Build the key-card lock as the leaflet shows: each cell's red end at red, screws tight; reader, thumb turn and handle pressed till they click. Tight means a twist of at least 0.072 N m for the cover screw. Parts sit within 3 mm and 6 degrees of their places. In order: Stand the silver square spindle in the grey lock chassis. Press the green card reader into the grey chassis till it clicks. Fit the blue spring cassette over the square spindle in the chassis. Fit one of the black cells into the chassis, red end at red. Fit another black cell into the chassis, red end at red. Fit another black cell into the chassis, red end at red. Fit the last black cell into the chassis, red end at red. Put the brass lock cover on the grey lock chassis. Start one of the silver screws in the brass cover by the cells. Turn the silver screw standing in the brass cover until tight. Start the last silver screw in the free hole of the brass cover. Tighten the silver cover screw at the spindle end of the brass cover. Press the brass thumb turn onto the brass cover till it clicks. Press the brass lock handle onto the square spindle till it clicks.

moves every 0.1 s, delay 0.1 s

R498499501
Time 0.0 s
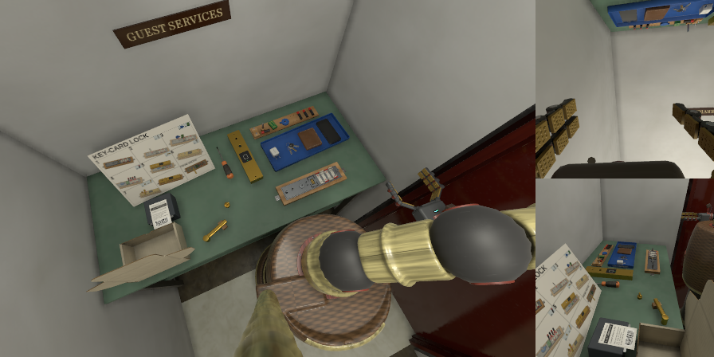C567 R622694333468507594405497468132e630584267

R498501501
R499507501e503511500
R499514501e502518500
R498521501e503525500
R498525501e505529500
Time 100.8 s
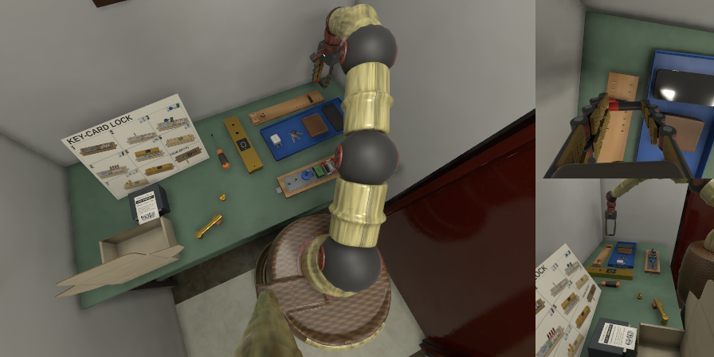C567 R563702456501600508559505420048e551586356

R501497476508483497500
R502498477508483496500
R501499477508483495500
R501500477508483495500
R501501477507483494500
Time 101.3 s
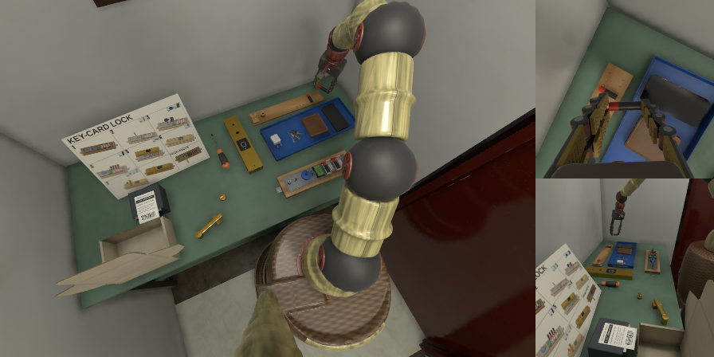C567 R564700445503597524582511444048e550570344

R501501477505483494500
R501501477504483493500
R501500478503483493500
R501500477502483493500
R500500477500482493500
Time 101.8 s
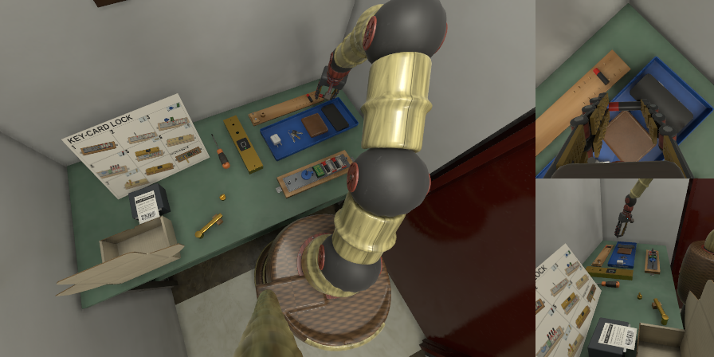C567 R565701434504594534596505473048e550562336

R500500477499482493500
R500499477498482493500
R500499477498482493500
R500498477498482493500
R500499477498482493500
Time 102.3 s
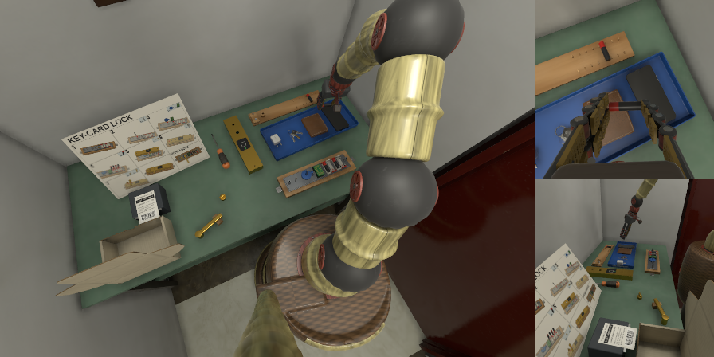C567 R565701423504594535600493506048e551557330

R500499477498482493500
R500499478499482493500
R501498478499482493500
R501499478498482493500
R500499477498482493500
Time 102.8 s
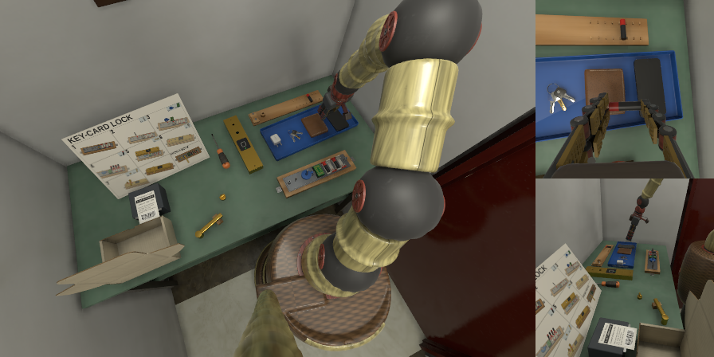C567 R566701411505594534590482539048e551553324

R500499477497483493500
R500498478497482493500
R500499478497482494500
R500499477497482494500
R500499477496482494500
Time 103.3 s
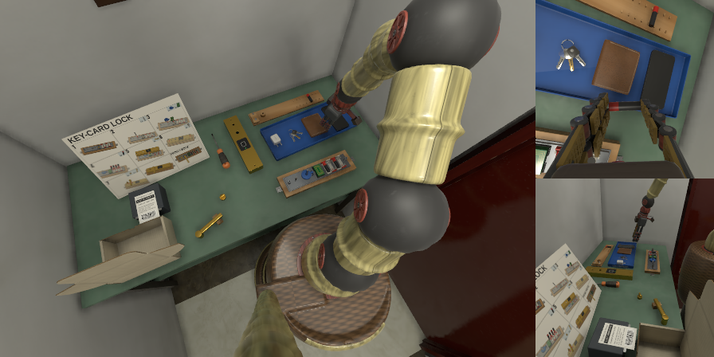C567 R566701400505595531570474567048e551550318

R499499477495482495500
R499499477495482495500
R500499476494482495500
R500498477493482496500
R500498477493483497500
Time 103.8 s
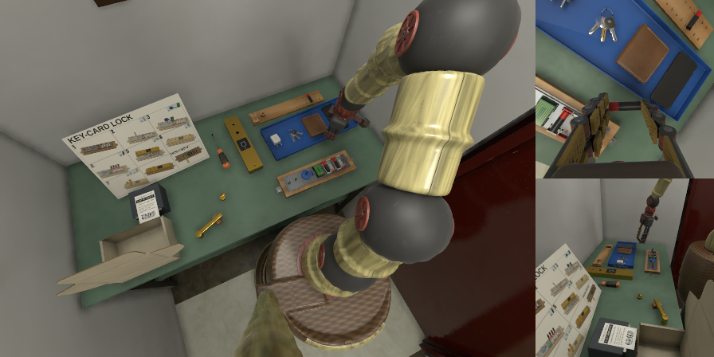C567 R567701388505597525541476588048e551547314

R500499476492483498500
R500499476492482498500
R500499476492482498500
R500501475493482498500
R500504475493482499500
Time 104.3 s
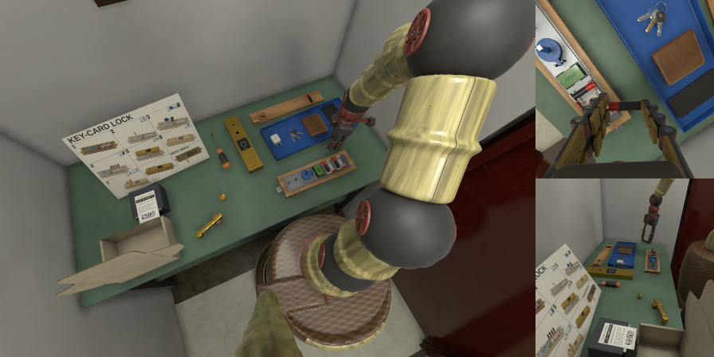C567 R567701376503599512510487599048e552544311

R500506475493482500500
R501510477494483500500
R500513480495484500500
R500516486496486500500
R500516491498488500500
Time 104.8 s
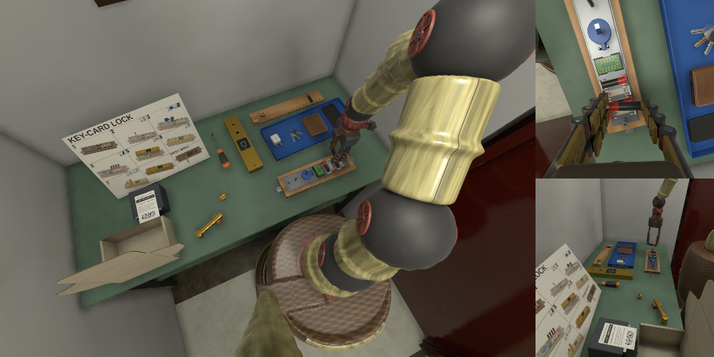C567 R568705364501600502478498598048e553545311

R499515495499490500500
R499512497500492500500
R499508499500495500500
R499504499500497500500
hold
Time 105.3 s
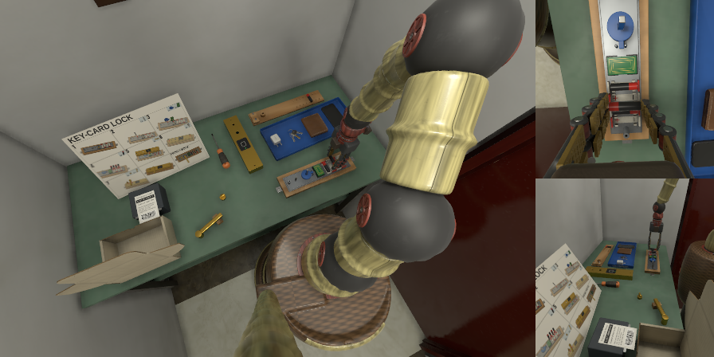C567 R568712361500600500462500593048e555549316

hold
hold
R499503499
R500508499
R500513499501499500500
R500515500
